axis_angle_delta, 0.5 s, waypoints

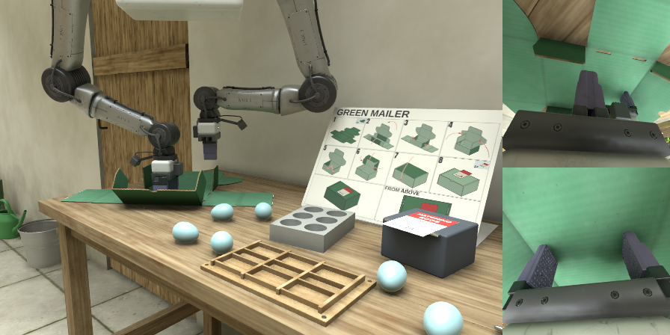R -49 -70 15, 0 0 -100, -99 17 0, 90. L -112 57 116, -1 1 -100, 99 -16 -1, 0. Base. Camera 1044 96 291, -98 7 -18, 8 100 0

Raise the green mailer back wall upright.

right position: 0.0 0.0 -0.7; rotation: 0.18 -0.90 -0.40 0.2; gripper: 9.0
left position: -8.2 1.9 0.0; rotation: -0.63 -0.57 -0.54 0.9; gripper: 0.0
base: 0.0 0.0 0.0
